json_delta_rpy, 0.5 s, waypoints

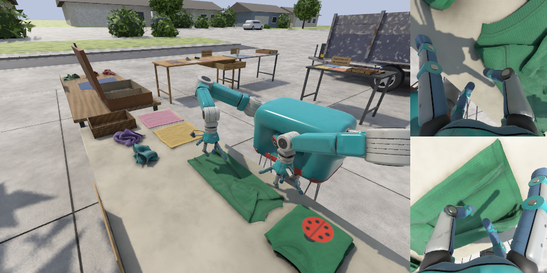R 418 -233 82, 1 0 -100, -99 -13 -1, 24, tips 0 -19 123, 96 0 108, 0 19 123, -96 0 109. L 302 98 48, 0 0 -100, 99 14 0, 26, tips 0 20 123, 92 0 112, 0 -20 123, -93 0 111. Base. Camera 950 402 640, -54 -69 -49, -78 62 -1

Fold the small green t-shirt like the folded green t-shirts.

{"right": {"position": {"x": 0.6, "y": -0.4, "z": -0.3}, "thumb": {"thumb_x": 0.0, "thumb_y": 0.1, "thumb_z": -0.1}, "index": {"index_x": 0.3, "index_y": 0.0, "index_z": 0.1}, "middle": {"middle_x": 0.0, "middle_y": 0.3, "middle_z": 0.3}, "ring": {"ring_x": -0.1, "ring_y": 0.0, "ring_z": 0.2}}, "left": {"position": {"x": 0.3, "y": -0.4, "z": -0.3}, "rotation": {"roll": 0.0, "pitch": 0.1, "yaw": 0.0}, "thumb": {"thumb_x": 0.0, "thumb_y": -0.2, "thumb_z": -0.1}, "index": {"index_x": 3.9, "index_y": 0.0, "index_z": -3.9}, "middle": {"middle_x": 0.0, "middle_y": 0.1, "middle_z": 0.0}, "ring": {"ring_x": -3.1, "ring_y": 0.0, "ring_z": -3.0}}, "base": {"forward": 0.8, "left": -4.5, "turn_left": 5.3}}
